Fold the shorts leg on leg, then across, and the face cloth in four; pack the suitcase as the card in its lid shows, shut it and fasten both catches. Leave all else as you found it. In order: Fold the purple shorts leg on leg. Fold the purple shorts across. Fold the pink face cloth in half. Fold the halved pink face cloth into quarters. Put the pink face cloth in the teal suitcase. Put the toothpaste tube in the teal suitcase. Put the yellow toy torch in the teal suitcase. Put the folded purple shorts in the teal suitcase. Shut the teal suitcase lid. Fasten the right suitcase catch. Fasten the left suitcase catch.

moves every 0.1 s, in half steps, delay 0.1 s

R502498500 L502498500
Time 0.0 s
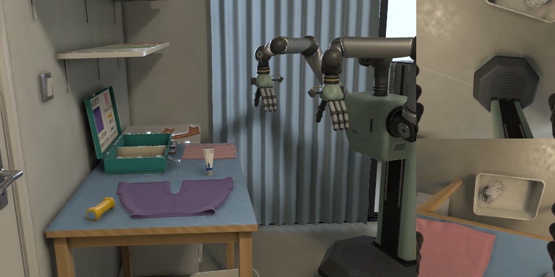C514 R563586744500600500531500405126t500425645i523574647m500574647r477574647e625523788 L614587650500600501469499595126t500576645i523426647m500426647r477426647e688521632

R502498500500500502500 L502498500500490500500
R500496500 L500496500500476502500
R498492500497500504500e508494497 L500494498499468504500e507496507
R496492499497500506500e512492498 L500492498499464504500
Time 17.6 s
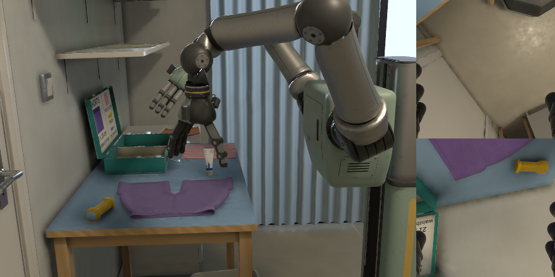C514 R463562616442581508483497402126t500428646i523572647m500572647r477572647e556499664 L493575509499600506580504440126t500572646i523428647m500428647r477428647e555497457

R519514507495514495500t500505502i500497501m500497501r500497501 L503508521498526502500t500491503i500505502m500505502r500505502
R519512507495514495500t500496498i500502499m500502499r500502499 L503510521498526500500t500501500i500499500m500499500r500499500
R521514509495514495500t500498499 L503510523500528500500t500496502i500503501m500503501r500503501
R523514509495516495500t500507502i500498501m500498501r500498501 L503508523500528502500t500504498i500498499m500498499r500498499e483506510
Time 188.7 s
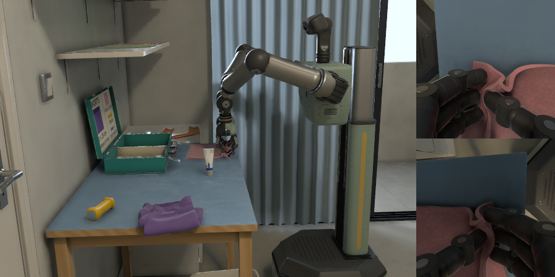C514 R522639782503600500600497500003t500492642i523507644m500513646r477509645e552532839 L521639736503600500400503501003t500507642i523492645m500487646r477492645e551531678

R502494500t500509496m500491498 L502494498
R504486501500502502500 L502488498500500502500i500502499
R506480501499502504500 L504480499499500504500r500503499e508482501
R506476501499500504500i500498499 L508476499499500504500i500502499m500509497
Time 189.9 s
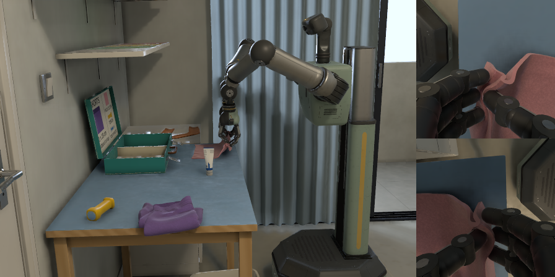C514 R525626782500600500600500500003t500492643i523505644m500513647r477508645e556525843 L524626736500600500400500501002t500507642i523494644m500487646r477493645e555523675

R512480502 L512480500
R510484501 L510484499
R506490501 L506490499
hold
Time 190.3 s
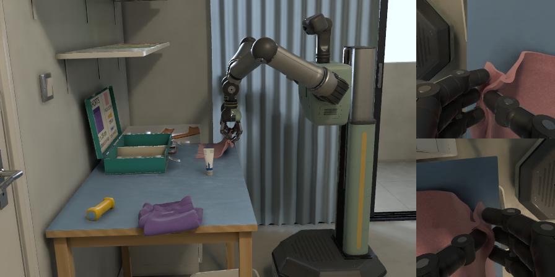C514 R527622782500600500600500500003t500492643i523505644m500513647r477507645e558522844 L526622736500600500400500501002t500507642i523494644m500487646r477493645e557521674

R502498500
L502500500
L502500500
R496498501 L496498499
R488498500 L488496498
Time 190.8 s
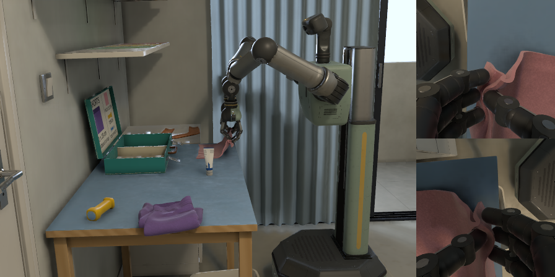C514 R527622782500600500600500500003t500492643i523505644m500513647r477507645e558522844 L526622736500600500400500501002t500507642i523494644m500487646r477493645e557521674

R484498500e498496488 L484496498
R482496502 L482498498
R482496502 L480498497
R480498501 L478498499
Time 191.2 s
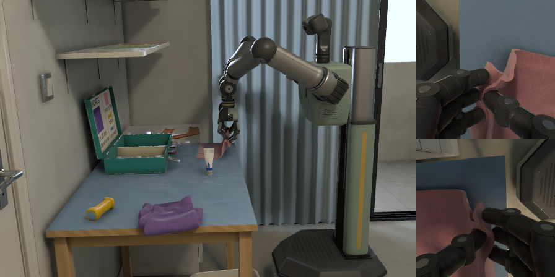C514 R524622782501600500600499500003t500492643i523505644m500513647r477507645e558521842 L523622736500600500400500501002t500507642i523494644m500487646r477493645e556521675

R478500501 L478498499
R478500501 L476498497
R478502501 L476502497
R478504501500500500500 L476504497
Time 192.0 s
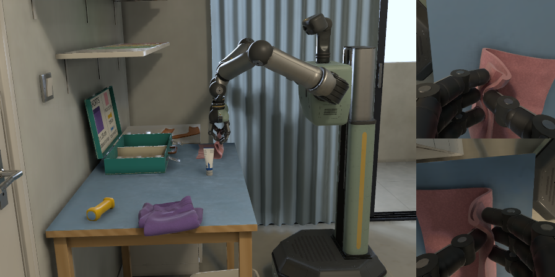C514 R513624782502600500600498500003t500492643i523505644m500513647r477508645e555524837 L512624736503600500400503501002t500507642i523494644m500487646r477493645e554524681

R478514501501500494500 L478514497501500496500e489512525
R482516502501500494500 L478514497499500496500
R481516504499500494500 L478512497499500494500
R481514504499500494500 L480514497501500494500
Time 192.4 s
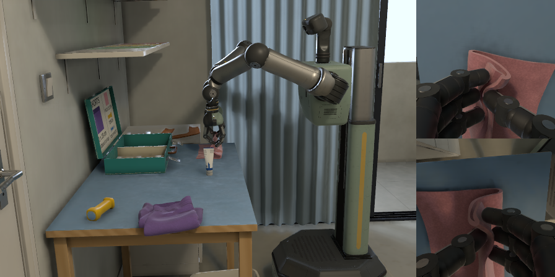C514 R508627782508600500600492500003t500492643i523505644m500513647r477508645e552527832 L507627736507600500400507500002t500507642i523494644m500487646r477493645e551526686

R484516502501500494500 L480516495501500494500
R484514502501500494500 L483516494499500492500
R486514502501500492500 L484514496499500492500
R485514504501502492500 L486514498499500494500
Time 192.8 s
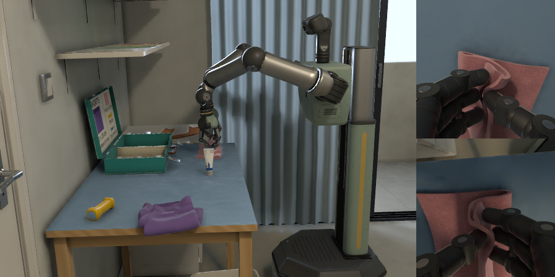C514 R503631782513599500599487500002t500493643i523505644m500513647r477508645e549532825 L502631736514599500401514501002t500507642i523494644m500487646r477493645e548531693

R487512504501502494500 L486510496499500494500
R490512503501500494500t500509496 L489510494499500494500
R492512503501500494500 L490510497499498494500e491530523
R494508503501500494500 L492508497e489532523
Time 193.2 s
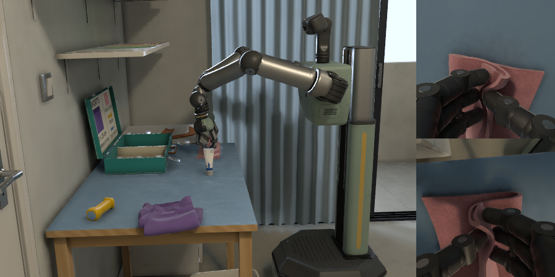C514 R501633782518598500598482500002t500493642i523505644m500513647r477508645e548534821 L499633736519598500402519501002t500506642i523494644m500487647r477493645e547534697

R497504504t500509496m500490497r500496499 L497506496500500498500
hold
L503498496
Rt500510496i500498500
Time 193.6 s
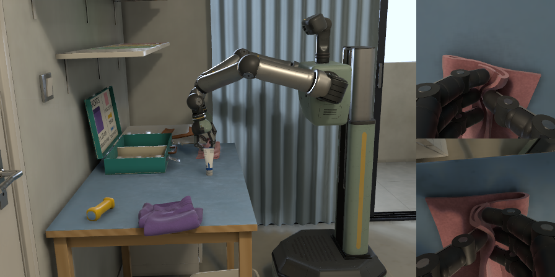C514 R499634782521598500598479500002t500493643i523505644m500513647r477508645e547536818 L498635736521598501402521501002t500506642i523494644m500487647r477493645e546538699

Rr500496498
R506494503500500502500m500489496 L504494499
R508488501499500504500t500510495r500495498 L508486499499500504500
R512482502499500506500i500498499 L512482500499500506500
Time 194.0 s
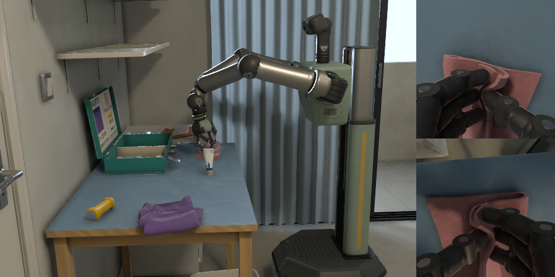C514 R500634782520598500598480500002t500493643i523505644m500513647r477508645e547535820 L498634736521598500402521501002t500506642i523494644m500487647r477493645e546536698

R516480500 L514480498499498506500
R516480500501500506500 L516482500499498506500
R516482500501502506500 L518484500499500506500
R518484500499502506500 L518484500499500504500
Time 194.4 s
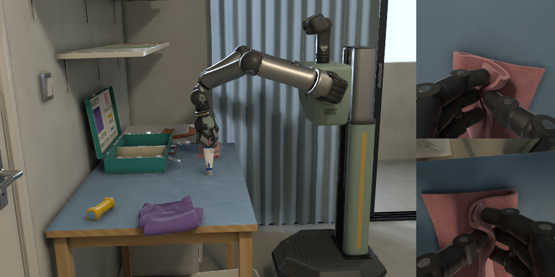C514 R502631782517599500599483500002t500493643i523505644m500513647r477507645e549532823 L501631736517599500401517500002t500506642i523495644m500487647r477493645e547534694

R520484499499500506500 L520484501499500506500
R524488501501500506500 L524486501501500506500
R526490499501500506500 L528488500501500506500
R530490500499500506500 L531490498501500506500
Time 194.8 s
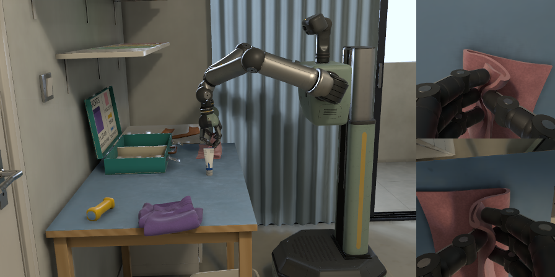C514 R506628782512599500599488500002t500493643i523504644m500513647r477507645e551529828 L505628737512599500401512500002t500506642i523495644m500487647r477493645e549531689

R530492502499500504500 L530494500499500504500
R518500500 L518500500
R504508501500500498500 L506504501500500498500
R492514501499500492500 L496514499501500494500
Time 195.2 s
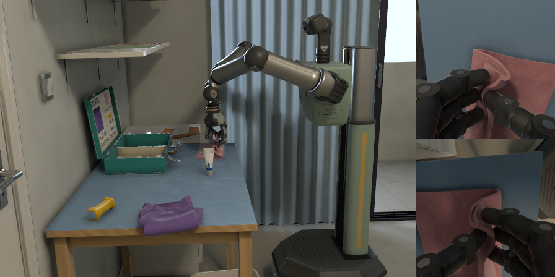C514 R511627782509600500600491500002t500493643i523504644m500513647r477507645e552528833 L510627736509600500400509500002t500506642i523495644m500487647r477493645e550529684

R488518500499500490500 L490520499501500492500
R488520500501500492500 L488520498499500492500
R490518499501500492500 L488516498499500492500
R492514501499500494500 L490514501501500494500
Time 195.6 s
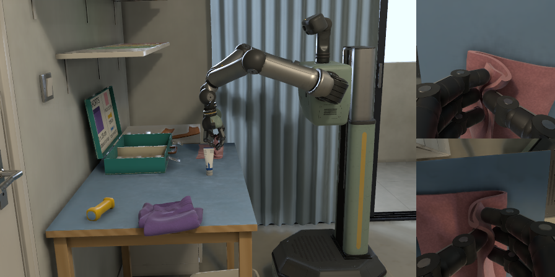C514 R508631782515599500599485500002t500493643i523504644m500513647r477507645e550531829 L508631736515599500401515500002t500506642i523495644m500487647r477493645e549532687

R492512501499500494500 L492512499501500494500
R492510501501500496500 L492510499499500494500
R494508499501500496500 L492510499
R496504501 L498506500500500498500t500492497
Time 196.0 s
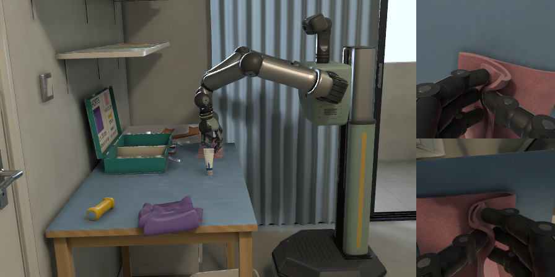C514 R506634781520598500598480500002t500493643i523504644m500513647r477506645e548534825 L505634736520598500402520500002t500506642i523495644m500487647r477493645e547535692

Lm500510497
Lr500503499
Lt500492496i500502499
Lt500492496r500504499
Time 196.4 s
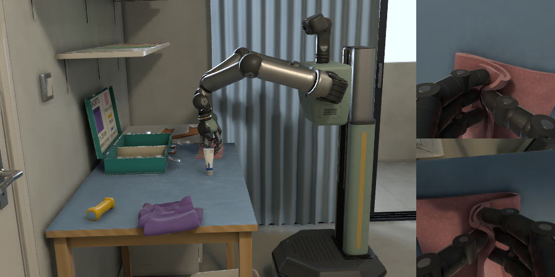C514 R505635782521598500598479500002t500493643i523504644m500513647r477506645e548535824 L505635736521598500402521501001t500506642i523495644m500487647r477493645e547536693

R502498500500500502500t500507497i500500501m500491497r500498499 L500498498499500504500t500495498i500500501m500509497r500502500
R500498500501500506500t500499500i500504501m500495498r500502500 L500498498499500506500t500502501i500496502m500504499r500497501
R500498500501500508500t500493502i500508502m500499499r500506501 L500496500499500506500t500508502i500493502m500501499r500494501
R500496500499500508500i500506502m500498499r500504501 L500496500501500508500t500507502m500502499r500495501
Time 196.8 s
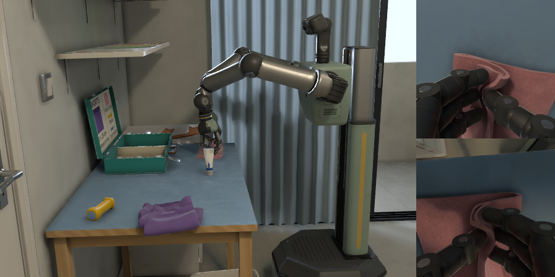C514 R505635782518598500598482500003t500492643i523507645m500513647r477508645e548535824 L504635736518598500402518501003t500507643i523493645m500487647r477492646e547536692

R500496500499500508500t500491502i500507501m500501499r500507501 L498498500501500508500t500510502i500493501m500498499r500494501
R498496500501500508500i500503500m500500499r500503500 L498498502501500508500t500505501i500497500m500499500r500498500
R498498500501500510500t500494500i500505500m500504500r500505500 L498496502499500510500t500505500i500495500m500495500r500496500
R498496500499500510500t500499500i500502500m500502500r500501500 L498496500499500510500t500502500i500498500m500498500r500498500
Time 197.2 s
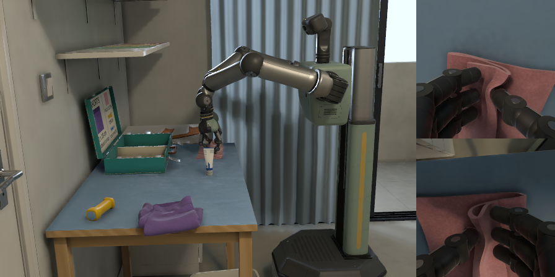C514 R504634782512599500599488500012t500484645i523513646m500513646r477514646e549534827 L503634736512599500401512501011t500516645i523486646m500487646r477486646e547535689

R498496500499500510500t500497499i500504500m500505500r500504500e503492506 L498498500501500510500t500504500i500495500m500495500r500495500
R496496499501500510500t500499500i500502500m500502500r500502500 L498498500501500510500t500502500i500498500m500498500r500498500
R496498499501500510500t500495500i500505500m500505500r500505500 L496496499501500510500t500505500i500495500m500495500r500495500
R496498499499500510500t500498500i500502500m500502500r500502500 L496496499501500510500t500502500i500499500m500498500r500498500
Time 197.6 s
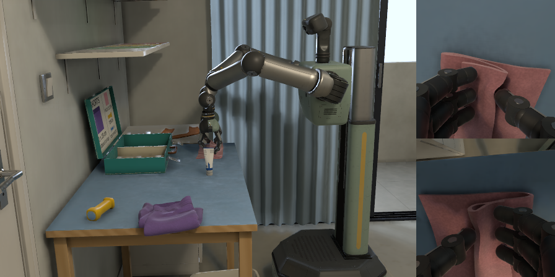C514 R503634782505600500600495500018t500481645i523517646m500517646r477517646e550532829 L502634736505600500400505501018t500519645i523482646m500483646r477483646e548534687

R494496501498500512500t500495500i500505500m500505500r500505500 L496496501501500510500t500505500i500496500m500495500r500496500
R496496501501500510500t500498500i500502500m500502500r500502500 L496496501501500510500t500502500i500498500m500498500r500498500
R496496499501500510500t500495500i500505500m500504500r500504500 L496496499501500510500t500505500i500495500m500495500r500495500
R496498499501500510500t500498500i500502500m500502500r500502500 L494496497499500510500t500502500i500498500m500499500r500498500
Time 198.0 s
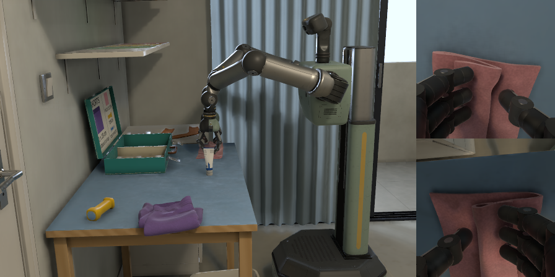C514 R501634782497600500600503500026t500477645i523521646m500521646r477521646e550531832 L501634737497600500400497501026t500523645i523479646m500479646r477479646e549533684

R494498499499500510500t500495500i500504500m500505500r500505500 L494498499499500510500t500505500i500496500m500496500r500496500
R496496499499500510500t500498500i500501500m500502500r500502500 L496498501501500510500t500502500i500498500m500498500r500499500
R496496501501500508500t500495500i500504500m500504500r500504500 L496496499501500510500t500505500i500495500m500495500r500496500
R496496501501500508500t500498500i500502500m500501500r500501500 L496496499501500508500t500501500i500498500m500498500r500498500
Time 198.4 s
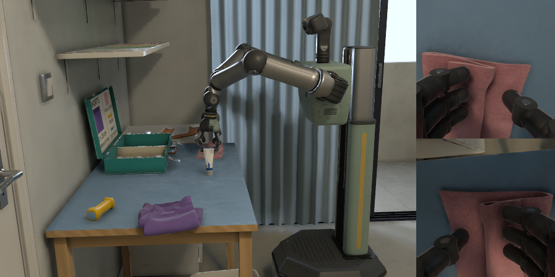C514 R500633782490599500599510500033t500474645i523524646m500525646r477525646e551530834 L499633736490599500401490501034t500527645i523475646m500475646r477475647e549532682

R496498499499500508500t500496500i500505500m500504500r500504500 L496498499499500508500t500504500i500496500m500496500r500495500
R496498499499500508500t500499500i500502500m500502500r500502500 L496498499499500508500t500502500i500499500m500499500r500498500
R496498499499500506500t500496500i500504500m500505500r500505500 L496496499499500506500t500505500i500496500m500496500r500496500
R496498499501500506500t500493500i500507500m500507500r500507500 L496496499501500504500t500507500i500493500m500493500r500493500
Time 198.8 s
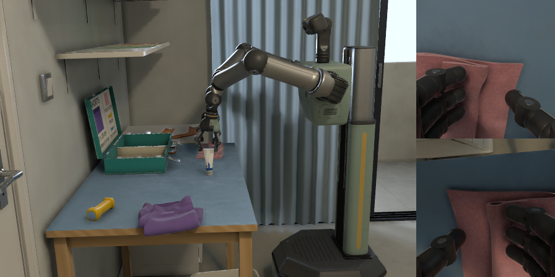C514 R498633782484599500599516500040t500470645i523528647m500528646r477528646e551530835 L497633736484599500401484501040t500530645i523472647m500472647r477472647e550532681

Rt500492500i500507500m500507500r500507500 L500498500t500507500i500493500m500493500r500493500
R502498500 L502500500500500502500
Rt500497500
hold
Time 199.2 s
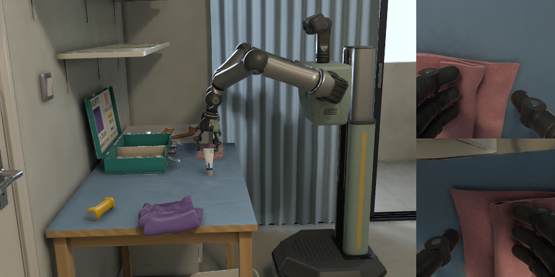C514 R498633782482598500598518500054t500463645i523535646m500535646r477535646e552530835 L497633736482598500402482501053t500536645i523465646m500465647r477465647e550532681

hold
R500502500 L502502500
R500504500 L500504500
R498504500 L498504500
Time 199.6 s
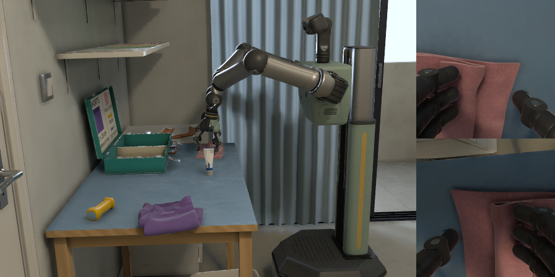C514 R497633782482598500598518500054t500463645i523535646m500535646r477535646e551530835 L497633736482598500402482501054t500537645i523465646m500465646r477465647e550532681

R498504500 L496502499
R496502499 L496500499
R494500499 L494498499
R492498499 L492498499
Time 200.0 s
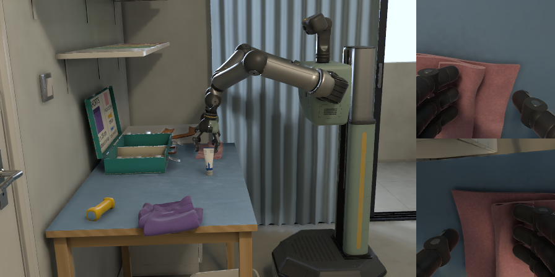C514 R496634782482598500598518500054t500463645i523536646m500536646r477536646e551531834 L496634736483598500402483501054t500537645i523465646m500465646r477464647e549533682

R492498501 L492500499
R492498501 L490500499
R490498501 L488498500
R488498500 L488498500
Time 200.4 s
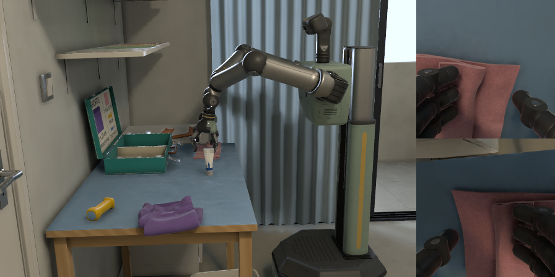C514 R494634782483598500598517500054t500463645i523536646m500536646r477536646e551531833 L493634736483598500402483501054t500537645i523465646m500465646r477464647e549533683

R488498500 L490498501
R488498498 L488498500
R488500498 L488498498
R488500500 L490498499e498500514
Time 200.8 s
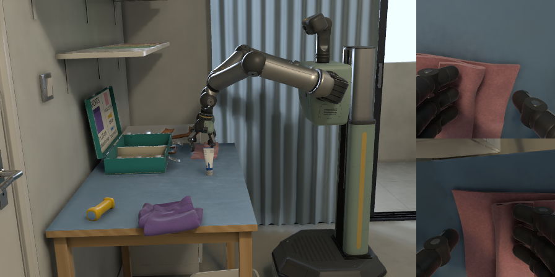C514 R491634782483598500598517500054t500463645i523536646m500536646r477536646e550532832 L490634736483598500402483501054t500537645i523465646m500465646r477464647e548534684

R492498501 L492498499
R496498499
R500498500 L500498500
hold
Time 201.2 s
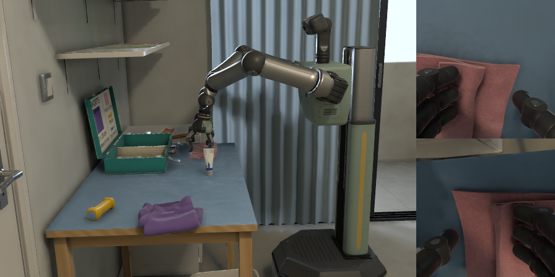C514 R489634782482598500598518500054t500463645i523536646m500536646r477536646e550533831 L488634736483598500402483501054t500537645i523465646m500465646r477464647e548533686

hold
R508498501 L508498501
R514498500 L514498500
R518498500 L520498501
R520498499 L524500499
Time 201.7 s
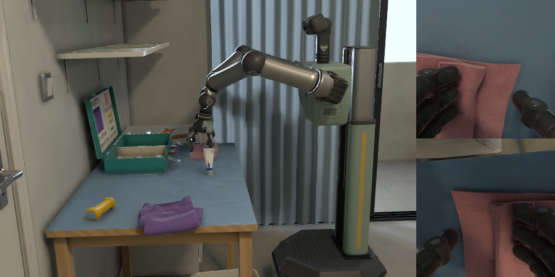C514 R490634782482598500598518500054t500463645i523536646m500536646r477536646e550532831 L489634736482598500402482501054t500537645i523465646m500465646r477464647e548533685

R522498499 L524500499
R524498501 L524498499
R524498501 L528498502
R526498501e503494504 L530500502
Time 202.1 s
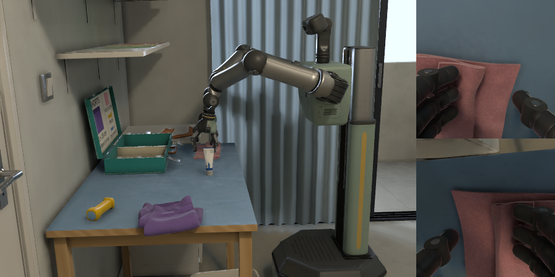C514 R495634782482598500598518500054t500463645i523536646m500536646r477536646e551532834 L494634736482598500402482501054t500537645i523465646m500465646r477464647e549532682

R526500499e503494504 L528500500
R526500499e501500506 L528498500
R526500499e503498508 L528498500
R526498501 L528500500
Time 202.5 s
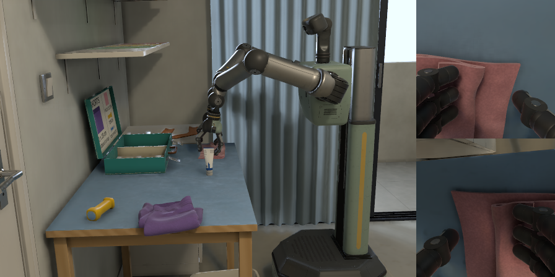C514 R501634781482598500598518500054t500463645i523536646m500536646r477536646e552530836 L501634736482598500402482501054t500537645i523465646m500465646r477464647e550531679

R526498501 L526498499
R524498499 L526498501
R522498499 L526500501
R520498501 L524500501
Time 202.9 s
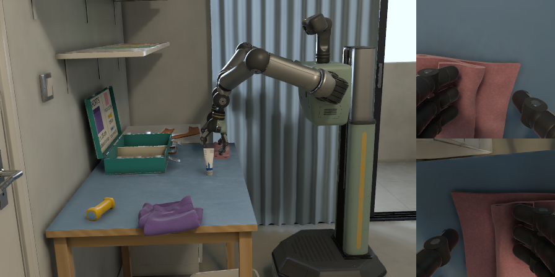C514 R505634782482598500598518500054t500463645i523536646m500536646r477536646e553529837 L505634736482598500402482501054t500537645i523465646m500465646r477464647e551531678

R518500500 L520498501
R516500500 L516498500
L510500499
R504498501
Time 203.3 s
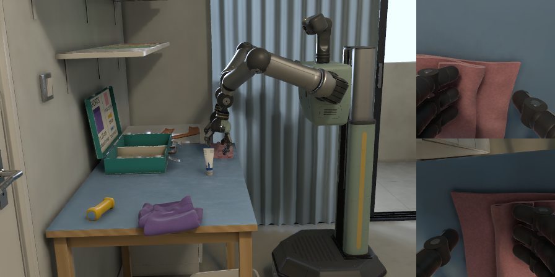C514 R509634782482598500598518500054t500463645i523536646m500536646r477536646e553529839 L510634736482598500402482501054t500537645i523465646m500465646r477464647e551530677

hold
hold
R504494501500500498500t500501500 L504494499500500498500t500499500r500501500
R504488499499500496500t500505499i500498500m500498500r500498500 L504488499501500496500t500495499i500502500m500502500r500502500
R504484499499500496500t500502500i500499500m500499500r500499500 L502484500501500496500t500498500i500501500m500501500r500501500
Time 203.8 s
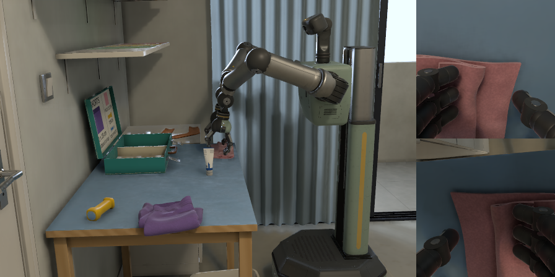C514 R509634782483599500599517500054t500463645i523536646m500536646r477536646e553529839 L510634736483599500401483501054t500537645i523465646m500465646r477465647e552530676

R506482501501500496500t500504500i500495500m500496500r500496500 L504482501501500496500t500496500i500505500m500505500r500504500
R506482501501500494500t500504500i500495500m500495500r500495500 L506484501501500494500t500496500i500505500m500505500r500505500
R508484499501500494500t500505500i500495500m500495500r500495500 L506484501501498494500t500495500i500505500m500505500r500505500
R508488499501500494500t500505500i500495500m500495500r500495500 L506488501499500494500t500495500i500505500m500505500r500505500
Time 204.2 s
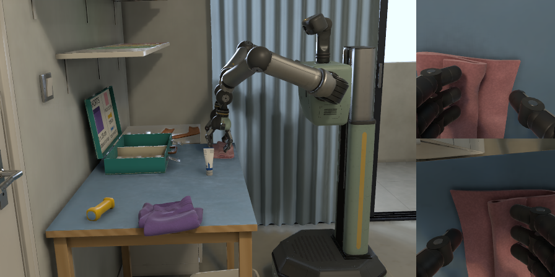C514 R510631782487599500599513500047t500467645i523532647m500532647r477532646e554527839 L511631736487599500401487501047t500533645i523468647m500468647r477468647e552529676

R510492499501500494500t500505500i500495500m500495500r500495500 L510492499499500494500i500502500m500502500r500502500
R512496500499500494500t500504500i500495500m500495500r500495500 L512496500501500494500t500492498i500504499m500504499r500504499
R516496500499500494500i500499500m500499500r500499500 L514496502501500494500t500498500i500502500m500502500r500503500
R516496500501500494500t500508498i500496499m500496499r500496499 L514496502499500494500t500496500i500505500m500505500r500505500
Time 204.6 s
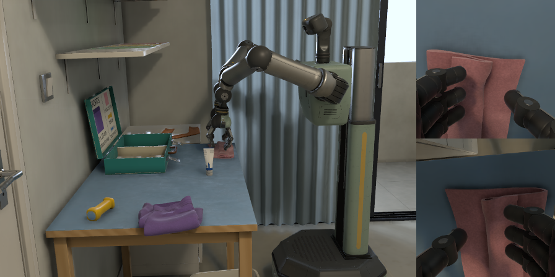C514 R512629781491600500600509500036t500472645i523526647m500527647r477527646e554527839 L512629736491600500400491500037t500527645i523472646m500472646r477472647e552528676

R518496498501500494500t500502500i500497500m500497500r500497500 L516496502499500494500t500497501
R521498497501500494500t500504500i500496500m500496500r500496500 L518498500501500496500i500504500m500504500r500505500
R520498499501500496500t500503501i500496501m500496501r500496501 L520498501501500496500t500496500i500504500m500505500r500505500e502496502
R520498499501500496500i500496500m500496500r500496500 L520498501501500494500t500496500i500504500r500505500
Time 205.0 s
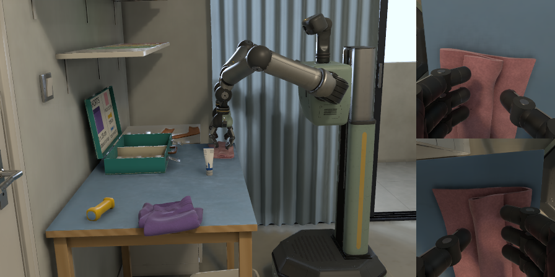C514 R515629781496600500600504500029t500476644i523523646m500523646r477523646e554526839 L516629737495600500400495500029t500524645i523477646m500477646r477477646e552528676

R518498498501500496500t500504500i500495500m500495500r500495500 L518498502t500495500i500504500m500504500r500505500
R518498498499500496500t500505500i500495500m500495500r500495500 L516498502501500496500t500495500i500504500m500504500r500505500
R516498498499500496500t500502500i500499500m500499500r500499500 L514498502499500496500t500499500i500501500m500501500r500501500
Rt500507498i500497499m500497499r500497499 L510498501t500496499i500502500m500502500r500502500
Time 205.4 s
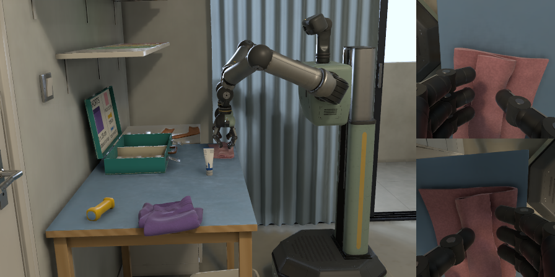C514 R519629781499600500600501500019t500481645i523518647m500518647r477518647e555526840 L519629737499600500400499500019t500519645i523482646m500482646r477483647e553527676

Rt500501500i500499500m500499500r500499500 Lt500499500i500501500m500501500
Rt500505498i500497499m500497499r500497499 Lt500499500r500501500
Rt500499501i500500501m500500501r500500501 Lt500493498i500503499m500503499r500504499
R502500498t500502500i500499500m500499500r500499500 L504500499t500501500i500499500m500499500r500501500
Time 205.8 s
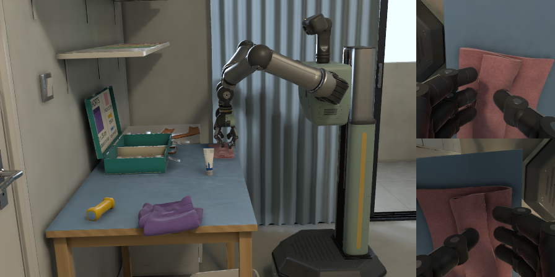C514 R520629781500600500600500500013t500485644i523515646m500515646r477516646e555527840 L520629737500600500400500500016t500517644i523483646m500483646r477485646e553527677

R506504497t500506498i500497499m500497499r500497499 L508504501t500496498i500502499m500502499r500503499
R509510495t500498501i500499500m500499500r500499500 L511510506t500503502i500501501m500500501r500498501
R509514495t500497501i500501500e495504489 L511514506t500502502
R507516495m500501501r500501501 L511516506t500502502
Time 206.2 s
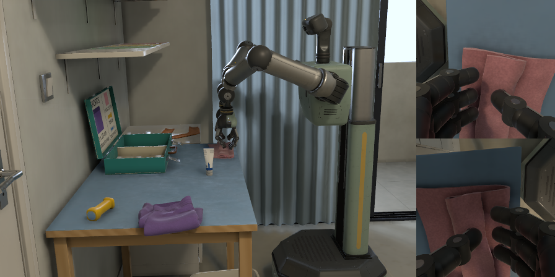C514 R521630780500600500600500500010t500486644i523514646m500514646r477514646e554527840 L522630738500600500400500500013t500515644i523484646m500484646r477486646e552528677

R506518497 L507518505t500501500r500499500
R504520499 L504518503
R502518498 L502518502
R502514498 L502516500
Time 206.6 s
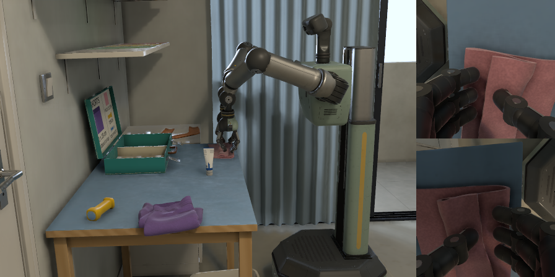C514 R522635779500600500600500500014t500484645i523515646m500515647r477515647e553529838 L523635738500600500400500500015t500517645i523485647m500484647r477485647e551531678

R502506500 L502508500
hold
R502498500
hold
R502500500
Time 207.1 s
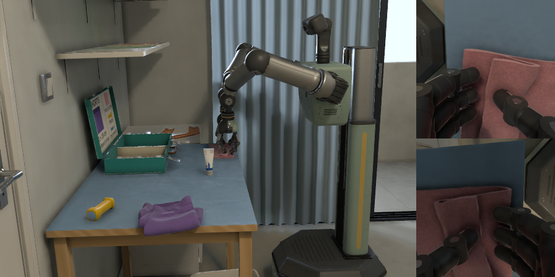C514 R522636779500600500600500500014t500484645i523515646m500515647r477515647e553530838 L523636739500600500400500500015t500517645i523485647m500484647r477485647e551532678

R502502500 L502502500
R502504500 L502504500
hold
hold
